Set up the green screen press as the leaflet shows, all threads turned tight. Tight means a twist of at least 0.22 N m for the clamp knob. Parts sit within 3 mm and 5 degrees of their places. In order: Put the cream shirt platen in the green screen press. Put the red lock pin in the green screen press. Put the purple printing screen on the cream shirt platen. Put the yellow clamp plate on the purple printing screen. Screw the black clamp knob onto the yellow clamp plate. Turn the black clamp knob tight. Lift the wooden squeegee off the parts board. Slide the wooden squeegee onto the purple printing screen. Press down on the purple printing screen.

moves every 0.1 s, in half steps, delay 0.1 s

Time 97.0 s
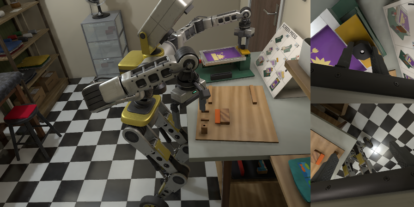C535 R509633411500600501425501434111e440598406 L613673622500600500566500425036e543632633

L500498500501588501500
L500498500501550501500
L500498500500522500500
hold
hold
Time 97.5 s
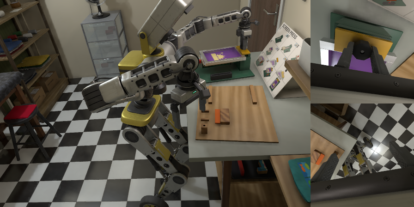C535 R509633411500600501425501434111e440598406 L613673622500600500507500400036e543632633

L500498500501500501513
hold
hold
L500500500500500500500
L500500500500492500500
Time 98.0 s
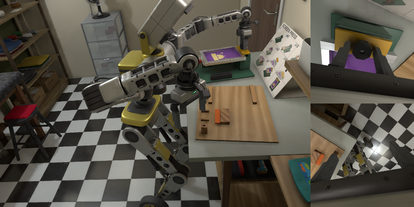C535 R509633411500600501425501434111e440598406 L613673622499600500507500400049e543632633

L500500500500454500500
L500502500501412499500e496496501
L499500499501394499500
L499500501500390500500
L499500501500390500500
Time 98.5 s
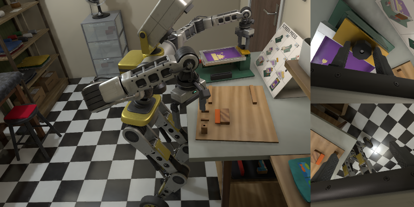C535 R509633411500600501425501434111e440598406 L613673622500600501558500419049e543631633

L500500500500390500500
L500500500500390500500
L500500500500392500500
L500500500501392499500
Re501500501 L500500500501390499500e499494501
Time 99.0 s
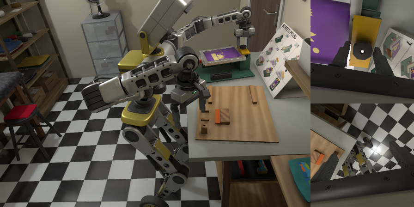C535 R509633411500600501425501434111e440598406 L613673622499600500600501510049e543632633

L500500500500390500500
L500498500500390500500
L500500500500390500500
L500500500501390499500
L500500500501392499500
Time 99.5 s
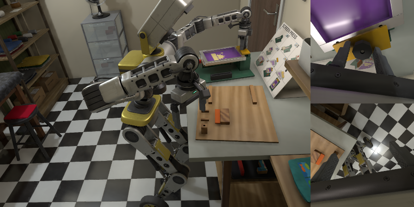C535 R509633411500600501425501434111e440598406 L613673622499600500541500591049e543632633

L500500500500392500500
L500500500500390500500
L500500500500390500500
L500500500500390500500
L500500500500390500500
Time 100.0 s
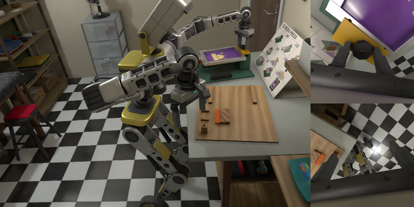C535 R509633411500600501425501434111e440598406 L613673622500600500442500582049e543632633

Re499500501 L500500500500392500500e499494501
Re503504497 L500500500501396499500
L500500500501424499500
L500502500500456500500
L500500500499480501500
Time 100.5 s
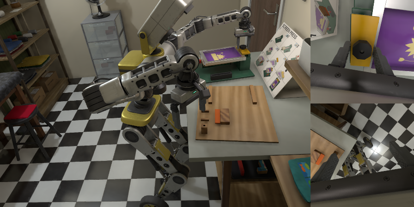C535 R509633411500600501425500434111e440599406 L613673622500600500400500502049e543632633

hold
hold
L500500500500502500460
L500500500500500500460
L500500500500500500462
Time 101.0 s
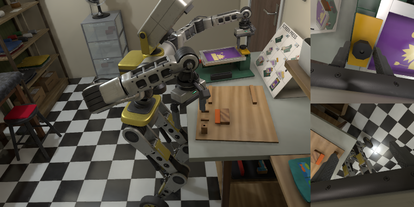C535 R509633411500600501425501434111e440599406 L613673622500600500400500493038e543632633

hold
L500500500500508500500
L500500500500546500500
L500500500500588500500
L500500500500606500500
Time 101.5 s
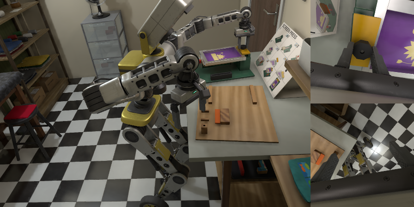C535 R509633411500600501425501434111e440599406 L613673622500600500400500508036e543632633

L500500500500610500500
L500500500500610500500
L500500500500610500500
L500500500500610500500
L500500500500608500500
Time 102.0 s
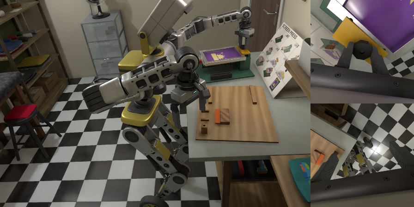C535 R509633411500600501425501434111e440599406 L613673622500600500456500590036e543632633

L500500500500608500500
L500500500500610500500
L500500500499610501500
L500500500499610501500
Re499500501 L500500500499610501500e500492500
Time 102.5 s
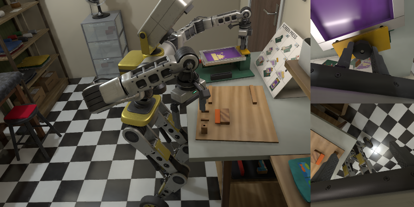C535 R509633411500600501425501434111e440599406 L613673622500600500555500584036e543632633

L500500500499610501500
L500500500499610501500
L500500500500608503500
L500500500500598503500
L500500500500584503500
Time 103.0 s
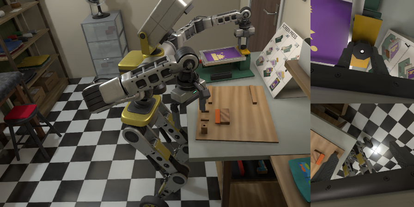C535 R509633411500600501425501434111e440599406 L613673622500600500600500495036e543632633

L500500500500552503500
hold
L500500500501508501500
hold
hold
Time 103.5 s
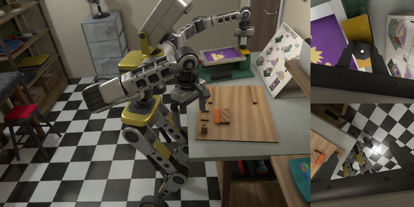C535 R509633411500600501425501434111e440599406 L613673622500600500591500458036e543632633

L500500500501504501513
hold
hold
hold
L500500500500502500500
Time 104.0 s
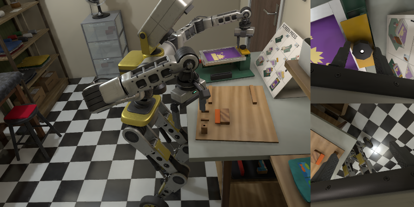C535 R509633411500600501425501434111e440599406 L613673622500600500590500457049e543632633

hold
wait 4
L499502501
hold
hold
hold
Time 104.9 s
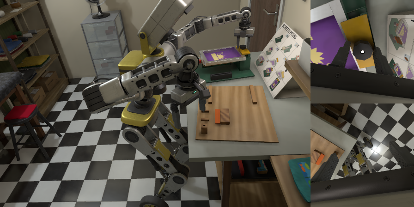C535 R509633411500600501425501434111e440599406 L613673622500600500590500456049e543632633

R500518492504496496500e495516494 L501476499
R504536483512490492477e485536487 L500452497
R508554482516482488500e488558478 L499442493502502493500
R516566488518476487500e491562478 L500444489504504483500
R521570497518472487500e499566479 L501448483507504475500
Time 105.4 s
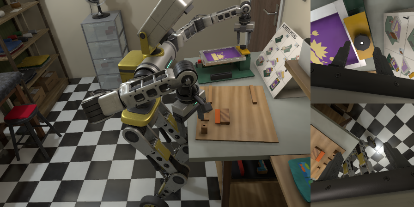C535 R511642408507599510432512427088e438606403 L613663621504600501589497455049e543630633

R528568504516472485500e505568479 L498448474508506468500
R532564514513470485500e514574479 L494446467510508464500
R536558521512468486500e525578480 L492444464510508464500
R540554529510468488500e536590480 L492442461510506464500
R540550534509468486500 L492440459511506465500
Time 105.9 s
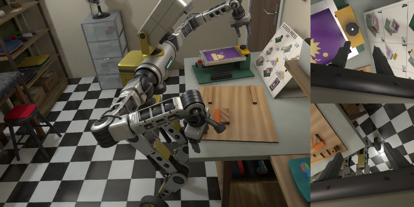C535 R519660412514595528459531414088e441626397 L612648613536593509581473448049e535629638

R541546539508468485500 L493442460511506465500
R541542541506468486500 L492444464510506466500
R542536546505468487500 L493450469510506466500
R542532548503468486500 L496456472511506468500
R539530551502466487500 L497472481510504475500
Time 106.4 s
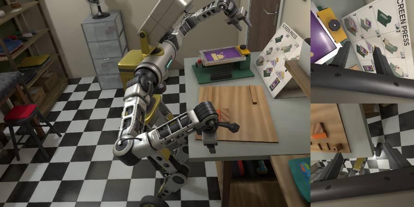C535 R531671423516591538492540409088e454648396 L609633603565575515566455440049e531628640

R536526554502466487500 L499484490506502483500
R537522555501468486500
R536522557501468486500
R531520558499466487500 L501500501
R529516558498466486500
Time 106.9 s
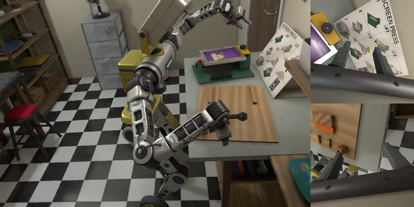C535 R541678439514589544526540412088e468660400 L609630601572567517560451438049e530628641

R529514558498468486500
R526512558496468487500
R523512558496466487500
R520510557496466487500
R519510556493468487500
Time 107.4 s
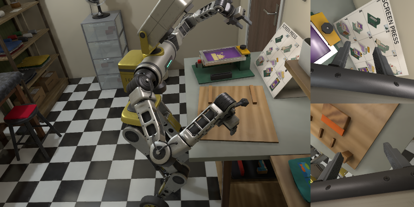C535 R548682455510589545558532425088e482667406 L609629601572567517560451438049e530628641

R516510556493468487500e540502514
R513508556493468487500e538492509
R510508553493468487500
R510508553493466487500
R509508551491466487500
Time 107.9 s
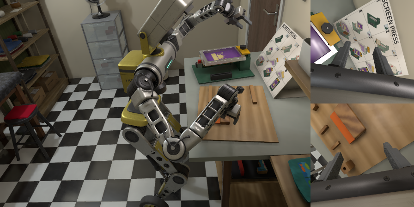C535 R552684470508590542582518446088e493668410 L609629601572567517560451438049e531628641

R506508548491468487500
R504508545492468488500
R502510541492470488500
R501510537491472490500
R500506530492478491500
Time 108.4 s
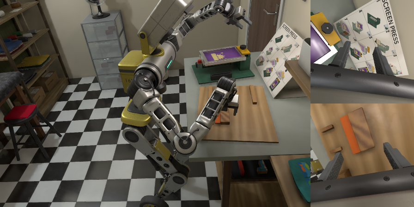C535 R553687483506593536596504473088e503668417 L609629601572567517560451438049e531628641

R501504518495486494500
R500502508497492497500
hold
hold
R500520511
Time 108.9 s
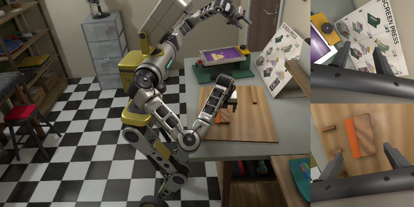C535 R553688487506594533598500482088e507668420 L609629601572567517560451438049e531628641

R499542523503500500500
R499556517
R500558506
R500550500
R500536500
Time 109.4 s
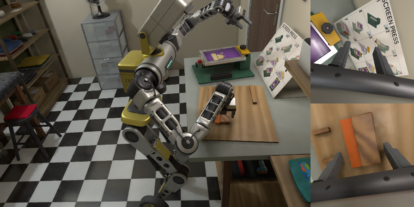C535 R553700490506594534598500482088e504673422 L609629601572567517560451438049e530628641

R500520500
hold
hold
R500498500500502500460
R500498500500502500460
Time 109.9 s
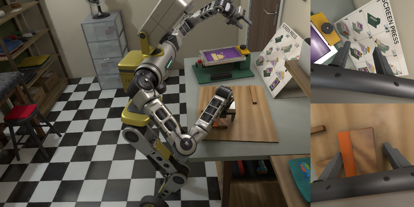C535 R553704490506594534598500482085e502675422 L609629601572567517560451438049e530628641

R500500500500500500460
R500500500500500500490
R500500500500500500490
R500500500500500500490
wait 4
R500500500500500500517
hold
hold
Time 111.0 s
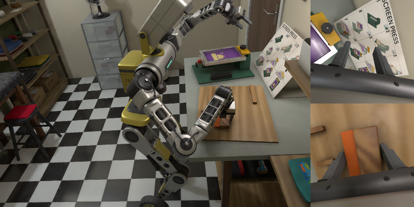C535 R553704490506594534598500482087e502675422 L609629601572567517560451438049e530628641

hold
R500490500
R499472499
R499454496
R499442490
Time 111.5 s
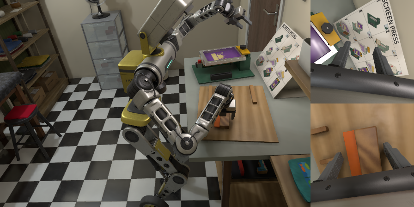C535 R553700489506594534598500481087e503674422 L609629601572567517560451438049e530628641

R498444489
R498456489
R499474493
R500490497
R500498500
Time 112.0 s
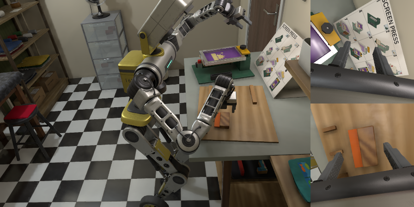C535 R553688487507594534598500482087e506669420 L609629601572567517560451438049e530628641

hold
hold
R495518486500506500500
R491536473500512500500
R494552479501510501500
R498560491
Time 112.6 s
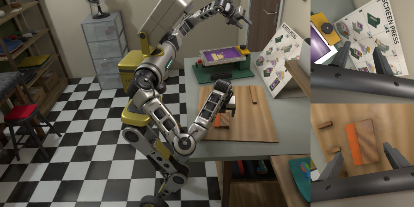C535 R552693483508594534597500476087e502670418 L609629601572567517560451437049e530628641

R499554499500500500500
R500538500
R500518500
R500506500
hold
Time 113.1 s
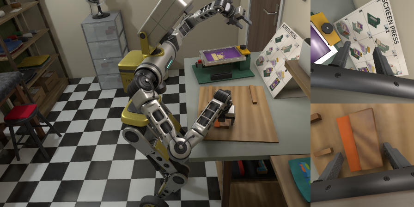C535 R551704483508594534597500476087e497675417 L609629601572567517560451438049e530628641

hold
R500498500500500500460
R500498500500500500460
R500500500500500500460
R500500500500500500490
R500500500500500500490
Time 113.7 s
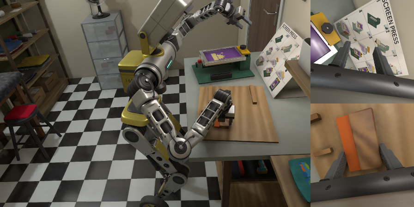C535 R551704483508594534597500476070e497675417 L609629601572567517560451438049e530628641

R500500500500500500490
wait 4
R500476500 L497488494498506504500
R500454500 L494480484498514510500
R500446500501494499500 L487486468495522515500
R501450501503486497500 L481498455494528520500
R504462504503478494500 L475508447494530520500
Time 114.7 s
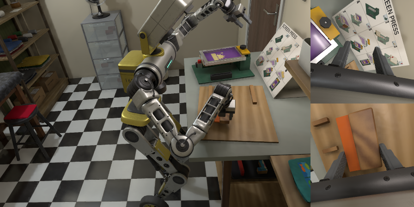C535 R551694483508593535598500479070e499672417 L607627596567574506556454432049e533627639

R508474506506470492500 L473512438494532520500
R511478506507466490500 L470516432491532519500
R512478508507466490500 L466520428491532519500
R512478508507468490500 L464522425491532517500
R512478508506468489500 L464522422489532515500e512496492
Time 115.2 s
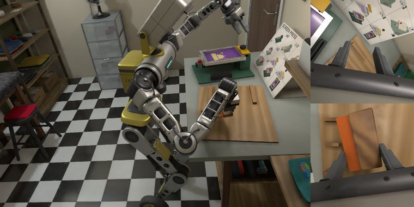C535 R554687485504591542599492508070e503668417 L599631578551584482542458420049e537626637

R514478509506468489500 L462522421488532516500e510492493
R515476508509468489500 L461522422487534515500e513496491
R515474508510468488500 L460524420487534512500e517506489
R517476509509468486500 L458524419487532512500e522508485
R517476509508468488500 L457524420487532512500e522502483
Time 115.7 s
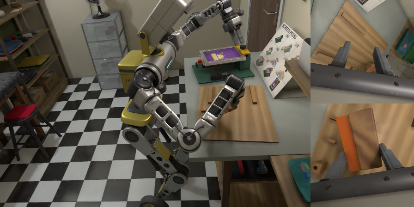C535 R558680487499587549591480537070e508666420 L588637556530586459521452415049e541626634

R515476508509468486500 L457524420484534512500
R515474508509468486500 L457522420483532511500
R515476508509470486500 L457522423481532509500
R517476509511470485500 L456522426481532509500
R515476508511470485500 L458522427481532509500
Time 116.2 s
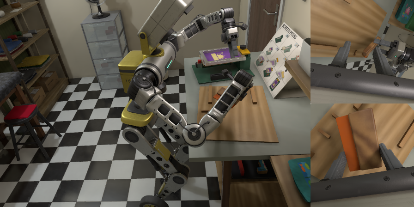C535 R562674489494583556572465560070e513664423 L576644534506580440500440420049e548628629

R514478509511470485500 L459522429480530508500
R512480508512470484500 L460522433479530506500
R512480508512472484500 L463522439479530506500
R512480508512472484500 L469522442479526506500e519520477
R511484506512472484500 L476522454484518504500e516520479
